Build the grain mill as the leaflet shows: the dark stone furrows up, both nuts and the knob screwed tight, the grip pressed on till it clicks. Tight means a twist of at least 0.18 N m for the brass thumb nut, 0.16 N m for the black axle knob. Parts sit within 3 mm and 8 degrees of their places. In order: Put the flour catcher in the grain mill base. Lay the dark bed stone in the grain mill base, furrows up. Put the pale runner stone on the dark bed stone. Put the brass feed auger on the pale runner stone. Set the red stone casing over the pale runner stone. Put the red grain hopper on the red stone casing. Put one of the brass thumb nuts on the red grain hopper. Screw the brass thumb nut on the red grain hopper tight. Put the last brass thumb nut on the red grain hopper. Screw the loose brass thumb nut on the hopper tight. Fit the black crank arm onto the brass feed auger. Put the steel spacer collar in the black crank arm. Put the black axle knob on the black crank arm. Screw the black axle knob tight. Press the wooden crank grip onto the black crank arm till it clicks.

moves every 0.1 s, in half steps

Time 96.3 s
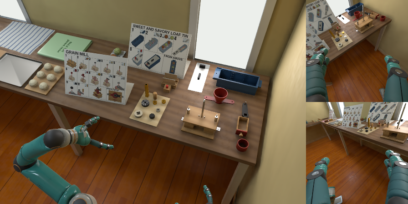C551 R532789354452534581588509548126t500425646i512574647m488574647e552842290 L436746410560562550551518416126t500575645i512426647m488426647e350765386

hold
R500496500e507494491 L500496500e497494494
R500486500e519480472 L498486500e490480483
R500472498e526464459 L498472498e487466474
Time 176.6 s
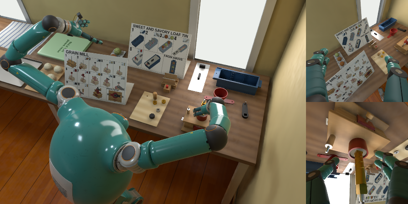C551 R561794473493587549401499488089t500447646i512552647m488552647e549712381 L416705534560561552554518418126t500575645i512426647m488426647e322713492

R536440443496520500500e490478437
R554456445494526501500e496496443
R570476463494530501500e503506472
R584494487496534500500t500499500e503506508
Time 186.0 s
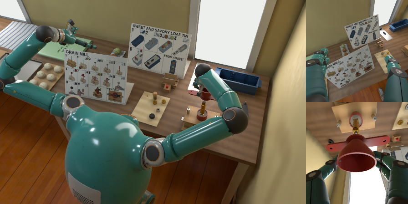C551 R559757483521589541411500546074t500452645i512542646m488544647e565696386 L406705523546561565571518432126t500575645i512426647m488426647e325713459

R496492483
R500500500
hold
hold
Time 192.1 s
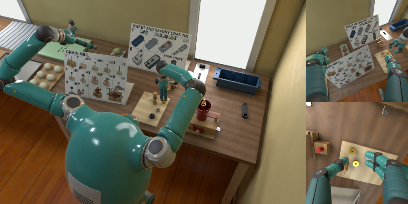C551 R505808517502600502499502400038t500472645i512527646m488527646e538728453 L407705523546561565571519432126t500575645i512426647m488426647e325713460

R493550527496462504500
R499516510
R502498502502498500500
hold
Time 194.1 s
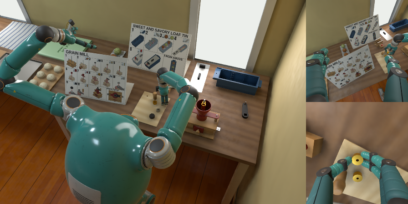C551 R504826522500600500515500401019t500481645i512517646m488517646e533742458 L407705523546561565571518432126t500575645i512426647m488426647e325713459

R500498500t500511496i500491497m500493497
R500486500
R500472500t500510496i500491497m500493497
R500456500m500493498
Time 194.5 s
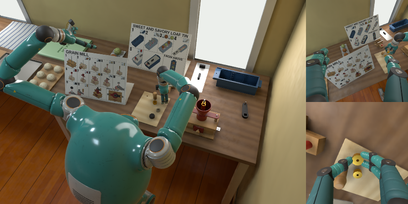C551 R504822521500600500515500401017t500483645i512516646m488517646e534740457 L407705523546561565571518432126t500575645i512426647m488426647e325713459

R502450500
R502464500
hold
hold
hold
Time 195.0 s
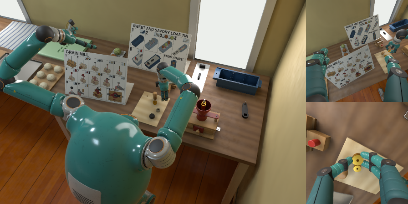C551 R505816521500600500515500401017t500483645i512516646m488517646e534736457 L407705523546561565571518432126t500575645i512426647m488426647e325713459

R513482493500472500500e511482493
R526466485500446500500
R530460483500436500500
R528464483500436500500t500512496i500490497m500491497
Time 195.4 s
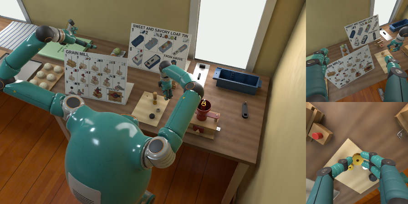C551 R508811519500600500540500408017t500483645i512516646m488517646e539732454 L407705523546561565571518432126t500575645i512426647m488426647e325713460

R528464483500436500500
R530464483500436500500
R528466483500436502500
R528470481500436502500
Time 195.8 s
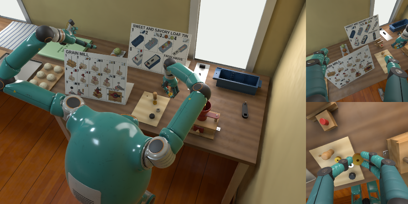C551 R515802515500600501582501443016t500483645i512516647m488517646e546729449 L407705523546561565571518432126t500575645i512426647m488426647e325713459

R528472481500436500500
R528472481500436500500
R526474479500436500500
R527478477500436500500
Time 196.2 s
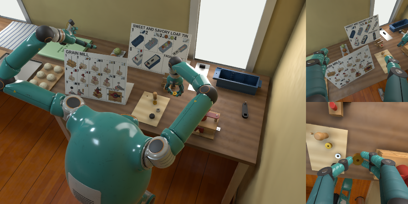C551 R521797511500600501599500487016t500483645i512516647m488517646e552727443 L407705523546561565571518432126t500575645i512426647m488426647e325713459

R527480475500436500500e525488474
R525482474500434500500e523488472
R523484472500436500500
R523486472500436500500
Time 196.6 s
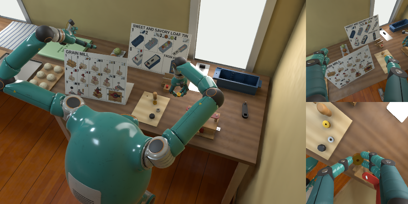C551 R526792505500600502594500535016t500483645i512516647m488517646e557724437 L406705523546561565571518432126t500575645i512426647m488426647e324713459

R523492470500436500500
R521492470500436500500
R521492470500436500500
R521494470500436500500
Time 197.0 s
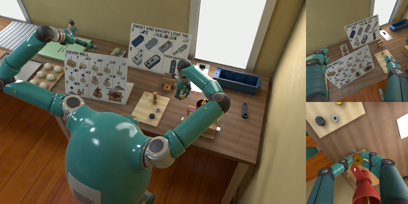C551 R531791499500600502571499571016t500483645i512516647m488517646e563725430 L407705523546561565571518432126t500575645i512426647m488426647e324713459

R519496470500436500500
R519498470500436500500e519496470
R521500470500436498500
R521500470500436498500
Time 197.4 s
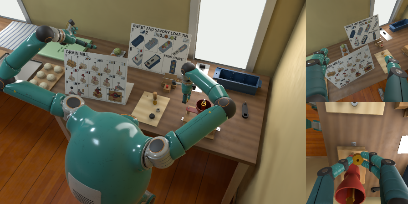C551 R536790492500600502524498597016t500483645i512516647m488517646e567725423 L407705523546561565571518432126t500575645i512426647m488426647e325713460

R519500472500436500500
R517502474500440500500
R512502483500462500500
hold
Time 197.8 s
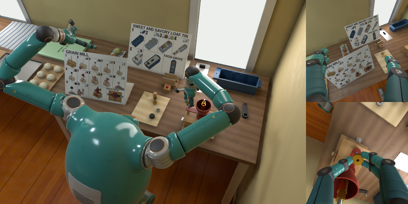C551 R539790487499600503485497599016t500483645i512516647m488517646e571726418 L407705523546561565571518432126t500575645i512426647m488426647e325713460

hold
hold
hold
R500512500
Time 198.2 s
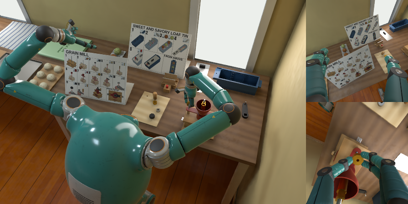C551 R539791487499600503483497599016t500483645i512516647m488517646e571726418 L407705523546561565571518432126t500575645i512426647m488426647e325713460

R500524498500500502500
R500526498
R500520498
R498518500
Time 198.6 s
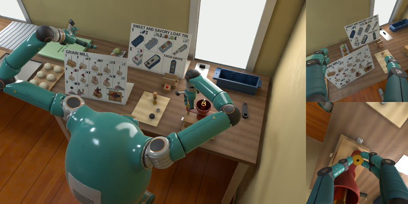C551 R540795486499600502483497599016t500483645i512516647m488517646e571729418 L407705523546561565571518432126t500575645i512426647m488426647e325713460

R498516500
R500510500t500509497i500491497m500493498
Rt500507497i500493497m500495498
Rt500508497m500494498
Rt500510496i500492497m500493498
R498502500498506500500t500512496i500491497m500492498
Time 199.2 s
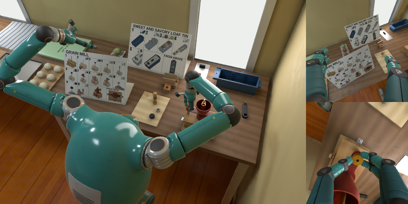C551 R540798486499600502483497599017t500482645i512515646m488517646e571730418 L407705523546561565571518432126t500575645i512426647m488426647e325713460

R498502500498536500500e498490502
R498502500500570500500
R498500500500586500500m500492497
R498500500500590500500
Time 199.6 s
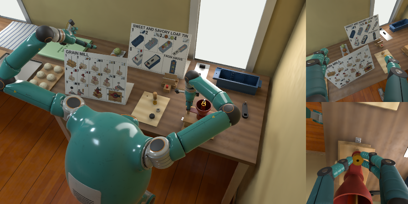C551 R539798486499600502526498597016t500483645i512515646m488517646e571728418 L407705523546561565571518432126t500575645i512426647m488426647e325713460

R498502500500592498500t500509496i500492497m500493497
R498502500500584498500t500507497i500493498m500494498e496488502
R498500500500552500500t500508497
R500500500500518500500t500509497i500492497m500493498
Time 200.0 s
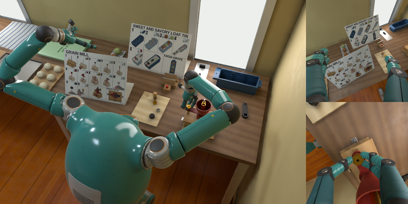C551 R539798486501600503573498568017t500483645i512516646m488517646e570726419 L406705523546561565571518432126t500575645i512426647m488426647e325713459

R500502500500504500500t500511496i500490496m500491497
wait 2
Rt500508497i500493498m500493498
R500498498t500503499i500497499m500498499
Rt500499500i500501500m500501500
R500498500498498500500t500498500i500502500m500502500
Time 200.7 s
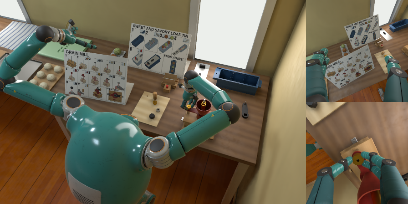C551 R539798486501600502574498567019t500482645i512517647m488518646e570726419 L407705523546561565571518432126t500575645i512426647m488426647e325713460

R502500504496486504500t500497500i500503500m500503500
R501502506491472505500t500496500i500504500m500504500
R501504508489466505500t500487500i500513500m500513500
R501504510489466505500t500482500i500518500m500518500
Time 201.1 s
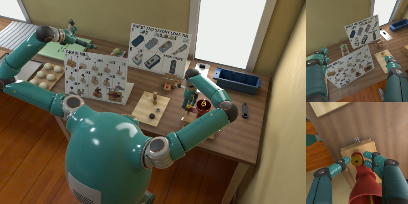C551 R539798488498600496559505580036t500473645i512526647m488527646e569728422 L407705523546561565571518432126t500575645i512426647m488426647e325713460

R503504508489466507500m500514500
R503504508489466507500i500509500
R501504508487466505500
R501504508487466505500
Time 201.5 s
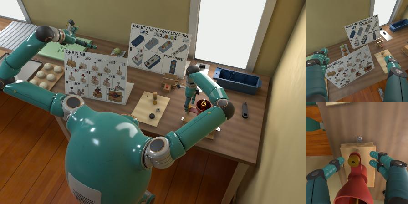C551 R540799489496599486536515592059t500462645i512537647m488537646e567731427 L407705523546561565571519432126t500575645i512426647m488426647e325713460

R501504508489466505500
R501504510491470505500
R503502514494482503500
R502502520
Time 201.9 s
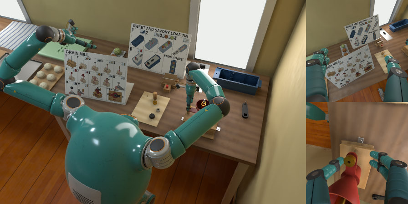C551 R540800492496598479519521596059t500461645i512537647m488537646e563733432 L407705523546561565571519432126t500575645i512426647m488426647e325713460

R492500519
R482500520
R481500526t500504500
R489500529t500505500
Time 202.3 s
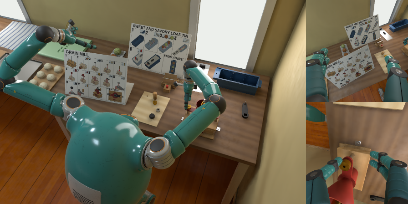C551 R537800495496598479519521596064t500457645i512537647m488537646e560734436 L407705523546561565571519432126t500575645i512426647m488426647e325713460

R503500528t500506500
R515500526t500507500
R526500519t500507500
R535500508500498498500t500506500
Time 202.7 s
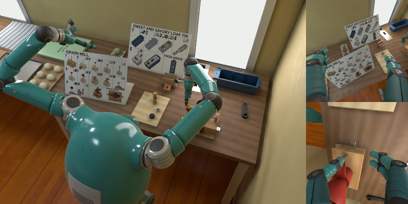C551 R539799501495598479519521596056t500464645i512537647m488537646e557735440 L406705523546561565571518432126t500575645i512426647m488426647e325713460

R541502494500498498500e507492491
R534502483t500499500
R523500476t500496500
R509502471t500494500
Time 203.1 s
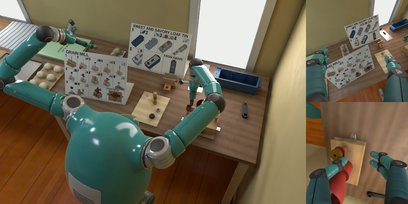C551 R545799498496598480519521596051t500469645i512537647m488537646e559734437 L407705523546561565571518432126t500575645i512426647m488426647e325713460

R497502470t500491501
R483502472t500489501
R470502479t500487502
R461502490t500486502
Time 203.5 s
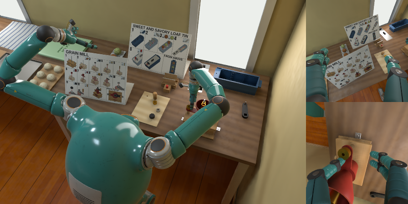C551 R544800492496598479518521596061t500459646i512537647m488537646e563733433 L407705523546561565571519432126t500575645i512426647m488426647e325713460

R455500505t500490501
R466498517
R480500522t500501499
R492502523t500503499
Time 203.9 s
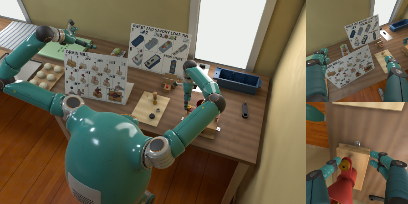C551 R537800496496598479519521596067t500454646i512537647m488537646e560733437 L406705523546561565571518432126t500575645i512426647m488426647e324713459

R503500524t500505499
R514500524t500506500
R526500519t500508500
R537500510t500509500
